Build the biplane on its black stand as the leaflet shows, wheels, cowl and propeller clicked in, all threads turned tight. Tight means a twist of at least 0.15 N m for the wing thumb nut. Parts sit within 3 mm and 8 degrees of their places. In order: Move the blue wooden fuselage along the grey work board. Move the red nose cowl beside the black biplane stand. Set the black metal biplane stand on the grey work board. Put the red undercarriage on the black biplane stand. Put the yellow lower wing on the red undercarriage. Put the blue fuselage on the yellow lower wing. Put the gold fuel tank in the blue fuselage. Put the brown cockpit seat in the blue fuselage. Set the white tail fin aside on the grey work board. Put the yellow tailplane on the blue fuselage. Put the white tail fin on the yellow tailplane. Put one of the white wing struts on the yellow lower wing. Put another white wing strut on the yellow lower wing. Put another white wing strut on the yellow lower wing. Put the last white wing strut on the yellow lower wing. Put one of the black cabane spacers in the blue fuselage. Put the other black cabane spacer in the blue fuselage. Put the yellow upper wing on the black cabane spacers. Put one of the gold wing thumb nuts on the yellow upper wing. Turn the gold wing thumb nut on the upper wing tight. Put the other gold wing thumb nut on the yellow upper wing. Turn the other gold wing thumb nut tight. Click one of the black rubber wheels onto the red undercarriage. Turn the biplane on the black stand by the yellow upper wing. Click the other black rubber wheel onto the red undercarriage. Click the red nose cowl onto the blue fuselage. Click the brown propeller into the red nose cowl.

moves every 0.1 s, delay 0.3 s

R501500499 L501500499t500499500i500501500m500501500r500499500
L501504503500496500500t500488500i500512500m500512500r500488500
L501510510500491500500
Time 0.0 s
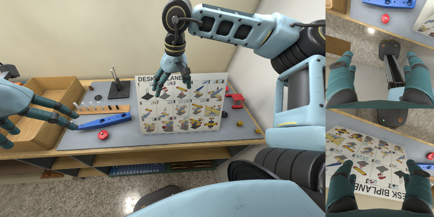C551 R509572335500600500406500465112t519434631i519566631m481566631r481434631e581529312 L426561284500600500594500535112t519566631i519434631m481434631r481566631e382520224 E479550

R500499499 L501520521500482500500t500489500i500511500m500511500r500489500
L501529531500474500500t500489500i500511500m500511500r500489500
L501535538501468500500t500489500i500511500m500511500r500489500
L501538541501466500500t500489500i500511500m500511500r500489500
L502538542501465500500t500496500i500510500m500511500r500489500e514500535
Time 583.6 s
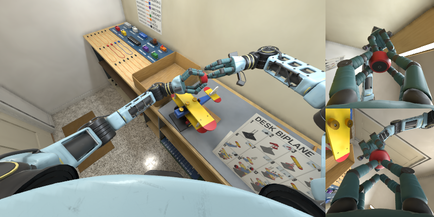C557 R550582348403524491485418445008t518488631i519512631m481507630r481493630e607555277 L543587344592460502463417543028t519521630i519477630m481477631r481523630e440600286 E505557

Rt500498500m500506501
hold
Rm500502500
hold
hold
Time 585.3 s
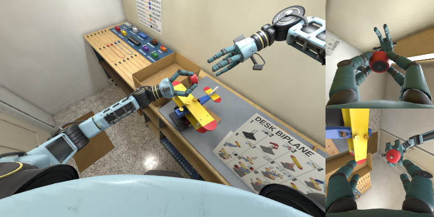C557 R552575345432573493441440446099t518442632i519557631m481558631r481442631e609535275 L527582335594472519467439572029t519522630i519477630m481477631r481523630e412599278 E505557

R476567490502503466500 L475556483481496497500t499478491i501537480m501538479r501462480
R477569490503504467500 L476565484482496496500t499475488i501541475m501542474r501459475e497515459
R480564491503503473500 L476568484483496495500t499472486i501545471m501545470r501455471
R486556493503502480500 L476569484483496495500t499470485i501546468m501547467r501453468
R492544495502501488500 L477570484483495494500i501546468m501547467r501454468
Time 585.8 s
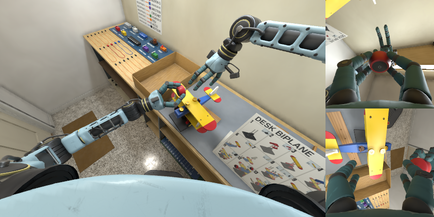C557 R542598342477597497417479449099t518442632i519557631m481558631r481442631e596528283 L516598328592478531463464586029t519522630i519477630m481477631r481523630e405603262 E505557

R497531497 L479568484483495494500i501546468m501547467r501454468
R500517498 L487562488485495494500i501546468m501547467r501454468
R501507498 L495551494488496494500i501546468m501547467r501454468
L506533501i501546468m501547467r501454468
L513515506496499499500i501546468m501547467r501454468
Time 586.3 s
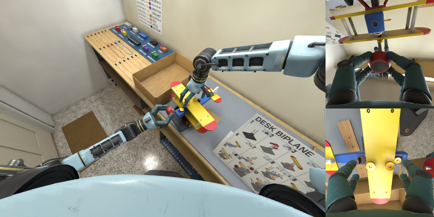C557 R538620340501600500413501451099t518442632i519558631m481558631r481442631e586532291 L505628322588479543455491589028t520521630i519477630m481477630r481523630e409609247 E505557

L512504506i501546468m501547467r501454468
Li501546468m501547467r501454468
L502499500500500500500t499473487i501544472m501544471r501456472
Lt498478491i502537480m502538479r502462480
Lt498480492i502535482m502536481r502465482
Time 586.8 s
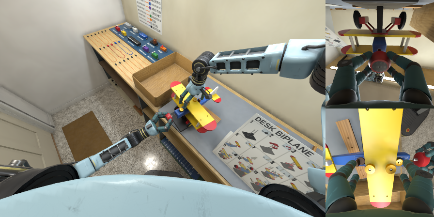C557 R538621340501600500413501451099t518442632i519558631m481558631r481442631e586532291 L508640323586479547452501588028t520521630i519477630m481477630r481523630e416612248 E505557

Li502535482m502536481r502465482
L500500499i502535482m502536481r502465482
R501500499 Li502535482m502536481r502465482
R502500499 Li502535482m502536481r502465482
Li502535482m502536481r502465482
Li502535482m502536481r502465482
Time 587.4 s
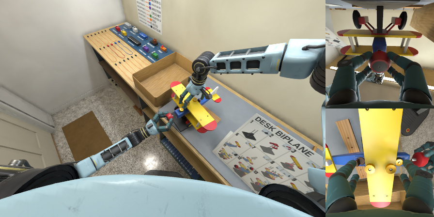C557 R538621340501600500413500451099t518442632i519558631m481558631r481442631e586532291 L508640323586479547452501588029t519522630i519477630m481477630r481523630e416612248 E505557

Li502535482m502536481r502465482
Li502535482m502536481r502465482
Li502535482m502536481r502465482
R499502498t500511500i500488500m500489500r500512500 L501500499499500501500i502535482m502536481r502465482
R499508496500500501500 L504501500498499503500i502535482m502536481r502465482
R499511496t500510500i500489500m500489500r500512500 L506502501498499503500i502535482m502536481r502465482
Rt500510500i500489500m500490500r500511500 L508501502i502535482m502536481r502465482
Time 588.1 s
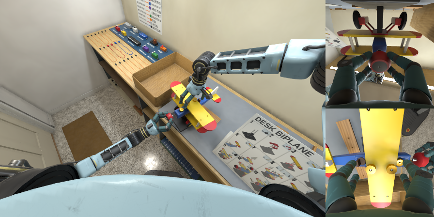C557 R539621340501600500413500451095t518444632i519556631m481556632r481444631e586532291 L508640323586480547452501588029t519522630i519477630m481477630r481523630e416612248 E505557

R500503498t500502500i500495500m500495500r500505500 L507500502499500501500i502535482m502536481r502465482
Rt500514499i500476498m500477498r500523498 Li502535482m502536481r502465482
Rt500527495i500456489m500457490r500543489 Li502535482m502536481r502465482
Rt500538490i500443478m500444479r500556478 Li502535482m502536481r502465482
Rt500536491i500445479m500446480r500555479 Li502535482m502536481r502465482
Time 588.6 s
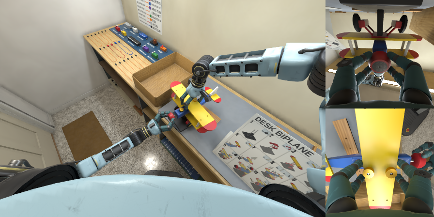C557 R538624339500600500413500451070t518457632i519543631m481543632r481457631e586533291 L511641324586483548451502587029t519522630i519477630m481477630r481523630e417613249 E505557

Rt500531493i500449482m500450483r500550483 Li502535482m502536481r502465482
Rt500528495i500453486m500455487r500545486 Li502535482m502536481r502465482
Rt500525495i500457488m500458489r500542488 Li502535482m502536481r502465482
Rt500523496i500459489m500460490r500539490 Li502535482m502536481r502465482
Ri500461490m500462491r500538490 Li502535482m502536481r502465482
Rt500522497i500462491m500463492r500537491 Li502535482m502536481r502465482
Rt500521497 Li502535482m502536481r502465482
Rm500464492r500536492 Li502535482m502536481r502465482
Li502535482m502536481r502465482
L501500500i502535482m502536481r502465482
L502500500i502535482m502536481r502465482
Lt499480493i502535482m502536481r502465482
Li502535482m502536481r502465482
Li502535482m502536481r502464482
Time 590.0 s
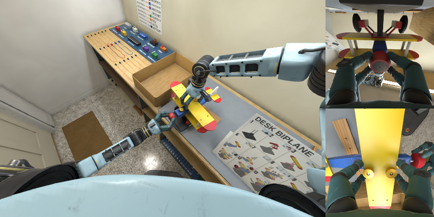C557 R538624339499600500413499451067t518459631i519542631m481542632r481459631e587533291 L511641324586484548451502587029t519522630i519477630m481477630r481523630e417613249 E505557

Li502535482m502536481r502464482
Li502535482m502536481r502464482
R500502499 L503499500i502535482m502536481r502464482
R500505499 L506499502i502535482m502536481r502464482
R500507499 L509499504i502535482m502536481r502464482
R500508499 L510500505i502535482m502536481r502464482
Ri500463492m500465493r500536492 L511500506t499476490i502539478m502540477r502460478
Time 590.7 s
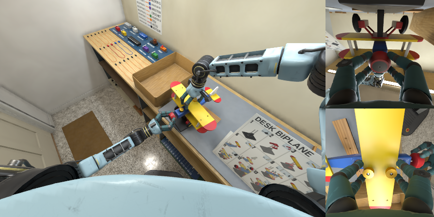C557 R538624339499600500413500451067t518459631i519542631m481542632r481459631e587534291 L512640325586483548451502587029t519522630i519477630m481477630r481523630e418613250 E505557

L510499506t499473488i502542473m502543472r502456473
L508499504t499470485i501546469m501547467r501453468
Li501545469m501546467r501453468
Li501545469m501546467r501453468
Li501545469m501546468r501454468
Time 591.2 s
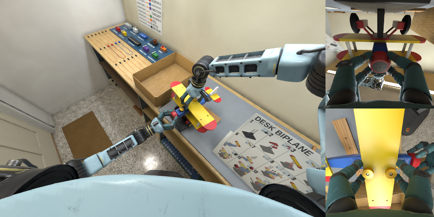C557 R539625340500600500413500451067t518458631i519541631m481541631r481458631e587534292 L515641327586483548451502587028t519522630i519478630m481477630r481523630e421614253 E505557

Lt500469484m500546469r500454469
L508499504
L510499505
L513498507
L513498507
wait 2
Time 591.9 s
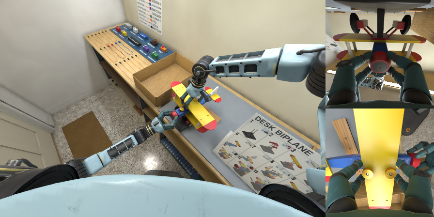C557 R539625340500600500413500451067t518457631i519541631m481541631r481457631e587534293 L516641327586483548451502587027t520521629i519478630m481477630r481523630e422614253 E505557

L505499502
L498499498
L497499497
hold
Rt500521498i500465493m500467494r500535493
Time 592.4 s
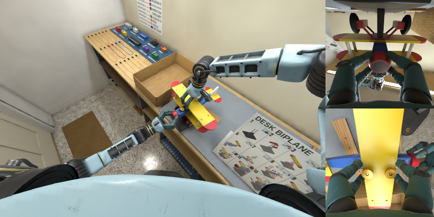C557 R539625340499600500413500451067t518457631i519541631m481541631r481457631e587534292 L516640327586483548451502587027t520521629i519478630m481477630r481523630e422614253 E505557

Rt500520498i500466493m500468494r500534494
Ri500467494r500533494
Rt500515499i500475497m500476497r500525497 Lt499477490i500537480m500537480r500462480
R501503499t500505500i500491500m500492500r500509500 L499499498t499492498i500514496m500514496r500486496
R500500499t500499500i500501500m500501500r500499500 L500499499t500501500i500499500m500499500r500501500
R500499498t500497500i500503500m500503500r500497500 Lt500503500i500497500m500497500r500503500
R499499498501500500500t500495500i500504500m500504500r500495500 Lt500504500i500495500m500496500r500504500
Rt500490500i500509500m500510500r500490500 Lt499508501i500492500m500492500r500507500
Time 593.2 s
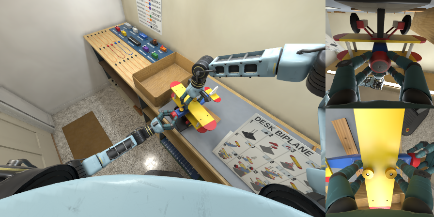C557 R538624339499600500413499451069t518457630i519543631m481543631r481457631e586534291 L515640326586483549451502587030t520522630i519477631m481476631r481524631e420614251 E505557

Rt500492500m500508500r500492500 Lt499510501i500491500m500491500r500507500
R500499499t500496500i500505500m500505500r500496500 Lt499506501i500495500m500495500r500505500
hold
hold
hold
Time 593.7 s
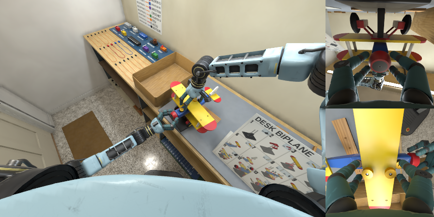C557 R538624339499600501413500451088t518447631i519551631m481552631r481448631e587533291 L515640326586483548451502587049t520532631i519468631m481468631r481532631e420613251 E505557

R500486499 L489500492t499500500
R497471499500498502500 L480498482
R488451501500493507500 L476489464e470491473
R479439502500487513500 L479480449e467487463
R474432505502482518500 L486475444e470485459
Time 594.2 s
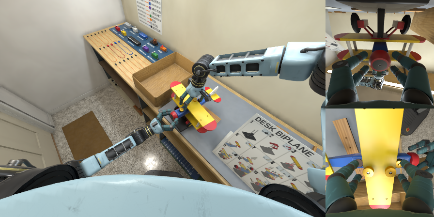C557 R538622339499600501413500451088t518447631i519552631m481552631r481448631e587533290 L513640324586484548451502587050t519533631i519467631m481467631r481533631e419613250 E505557

R478433510504480522500 L492475449e477485463
R500443518507481524500 L497480460501500499500e485489472
R527459524510484524500 L499485472
R553481522511491519500 L500491484
R569500516510496512500 L501496493
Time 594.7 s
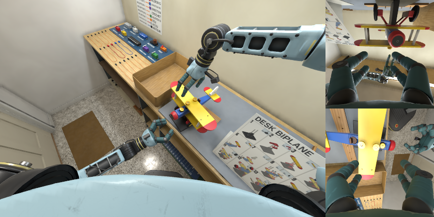C557 R530593343473596502431482430088t518447631i519552631m481552631r481448631e595528286 L505631303586484549451502587050t518533631i519467631m481467631r481533631e405607233 E505557

R576513508508500506500
R575520501506502502500
R573524494504503499500
R572525489503504497500
R570527483502504495500
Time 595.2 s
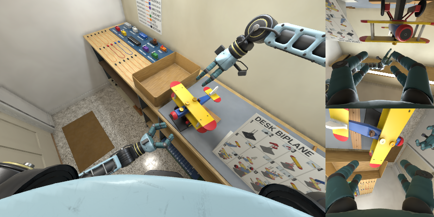C557 R553590350455589511440479422088t518447631i519552631m481552631r481448631e608535276 L505629299586484549451502587050t518533631i519467631m481467631r481533631e403605230 E505557

R569528479501503494500
R568529476500503493500
R567528474500503493500
R566528472500503493500e512508471
R564529470499503492500e509505474
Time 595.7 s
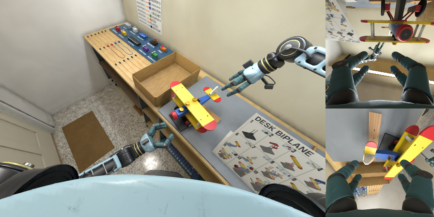C557 R588603343461591517435486425088t518447631i519552631m481552631r481448631e621543259 L505629299586483548451502587050t518533631i519467631m481467631r481533631e403605230 E505557

R562531467498502492500e508507475
R559532464497502491500e507509476
R557533461497501491500e506509476
R556533460497501490500
R555534459496501491500
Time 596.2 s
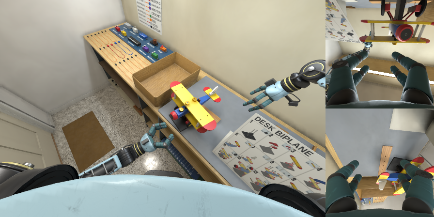C557 R614616331470594517432492428088t518447631i519552631m481552631r481448631e624546249 L505629299586483548451502587050t518533631i519467631m481467631r481533631e403605230 E505557

R554533459496501491500
R549530462497501491500
R543526468497500492500
R532520475498500494500
R522513482498500496500
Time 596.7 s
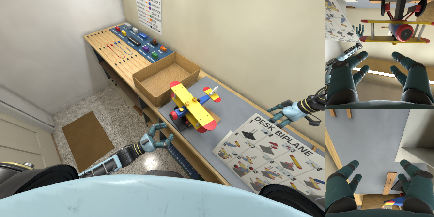C557 R641632312484598512430497429088t518447631i519552631m481552631r481448631e626551238 L505629300586483549451502587050t518533631i519467631m481467631r481533631e403606231 E505557

R511506490499501497500
R505502495
hold
R499499499
hold
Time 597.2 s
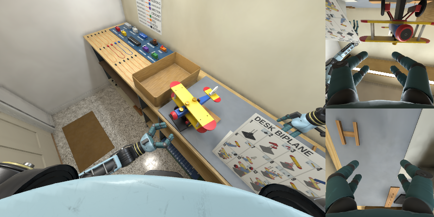C557 R651639305490599510429500429088t518447631i519552631m481552631r481448631e626552237 L505629300586483549451502587050t518533631i519467631m481467631r481533631e403606231 E505557

hold
hold
R498499500
R497498500 L498500499
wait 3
B499499499
B494492490
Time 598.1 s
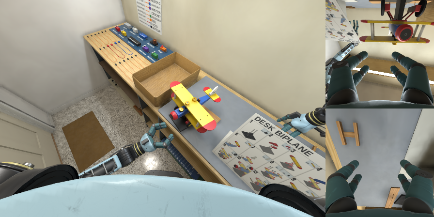C557 R651638305490599510429500429088t518447631i519552631m481552631r481448631e626552237 L505629300586483549451502587050t518533631i519467631m481467631r481533631e403605230 E505557

B484481475
B476472463
B473470460
B478474466
B488485481
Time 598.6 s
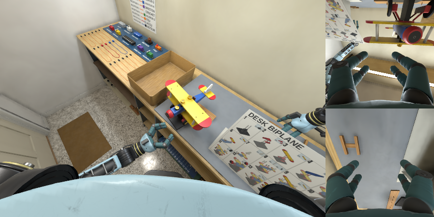C558 R652638304491599509429500429088t518447631i519552631m481552631r481448631e627552237 L506629298586483549451502587050t518533631i519467631m481467631r481533631e404605228 E505557

B493491489
B490485482
B483474467
B478467460
B479469463
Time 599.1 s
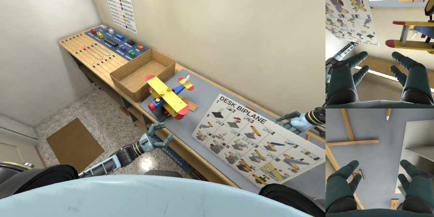C557 R651637305491599509429500429088t518447631i519552631m481552631r481448631e628552235 L504629299586483549451502587050t518533631i519467631m481467631r481533631e404605229 E505557

B486479476
hold
hold
hold
R498500501
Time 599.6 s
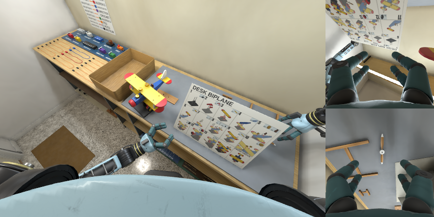C557 R649640306489599511429500429088t518447631i519552631m481552631r481448631e621552240 L502629301586484549451500587050t518533631i519467631m481467631r481533631e398606234 E505557

hold
hold
hold
hold
hold
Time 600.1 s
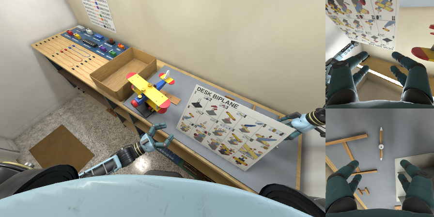C557 R651639305490599510429500429088t518447631i519552631m481552631r481448631e626552237 L505629299586483548451501587050t518533631i519467631m481467631r481533631e402605231 E505557

hold
hold
hold
R500507498t500506501i500495500m500496500r500505500
R498514498t500514501i500488500m500489500r500512500
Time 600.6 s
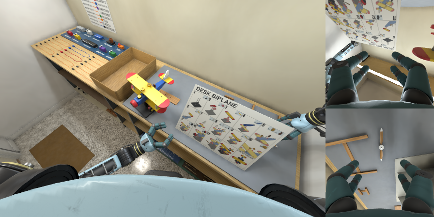C557 R651638305490599509429500429088t518447631i519552631m481552631r481448631e627552236 L505629299586483549451502587050t518533631i519467631m481467631r481533631e403605230 E505557

R497522498t500513500i500488500m500489500r500512500
R497525497t500511500i500488500m500489500r500512500
R499523497t500511500i500488500m500489500r500512500
R499517498t500512500i500488500m500489500r500512500
R499509499501500500500t500512500i500488500m500488500r500512500
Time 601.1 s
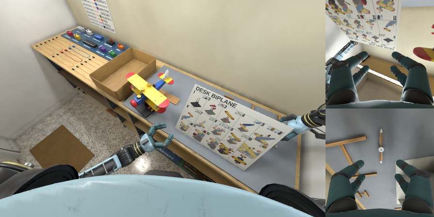C557 R651644305490599509429500429065t518460631i519542631m481543631r481458631e626552239 L505629300586483549451502587050t518533631i519467631m481467631r481533631e403605230 E505557

Rt500512500i500488500m500488500r500512500
R499500499t500506500i500488500m500487500r500512500
Rt500506500i500494500m500494500r500505500
Ri500495500m500494500r500505500
R499500499t500506498i500493498m500493498r500507498
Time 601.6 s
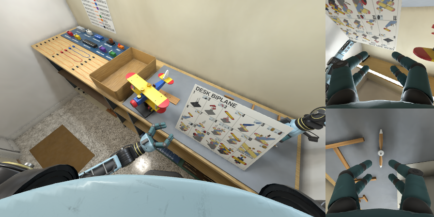C557 R651650304490599510429500429028t518478631i519523631m481525632r481477631e626554242 L505629300586483549451502587050t518533631i519467631m481467631r481533631e403605230 E505557

R498506498t500501500i500498500m500496500r500503500
R498513497
R498520496
R498523497
R498521498
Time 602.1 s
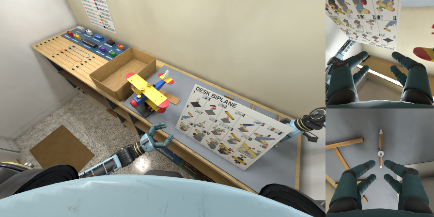C557 R651652304490599510429500429019t518482631i519517631m481518631r481483631e625555243 L505629300586483549451502587050t518533631i519467631m481467631r481533631e403605231 E505557

R498516499
R499509499
hold
hold
hold
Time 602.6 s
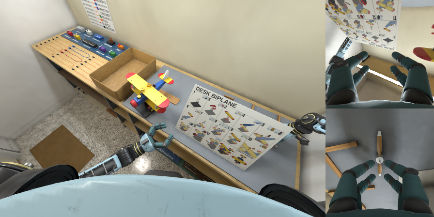C557 R650661303490599510429500429020t518482631i519518631m481518631r481482631e624558246 L505629300586483549451502587050t518533631i519467631m481467631r481533631e403605230 E505557

Rt500506500i500495500m500494500r500505500
hold
Rt500506500i500494500m500494500r500505500
R498498499t500506500i500494500m500494500r500505500
Rt500506500i500495500m500494500r500505500
Rt500506500i500494500m500494500r500505500
